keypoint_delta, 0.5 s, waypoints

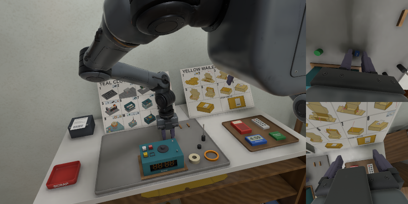R 421 343 909, -8 91 41, 98 0 18, 94. L 22 523 700, 0 100 0, 99 0 10, 30. Base. Camera 557, -4 42 91, 99 10 0

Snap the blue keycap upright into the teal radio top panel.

R500500499 L499504499471500498531500504 B500500500
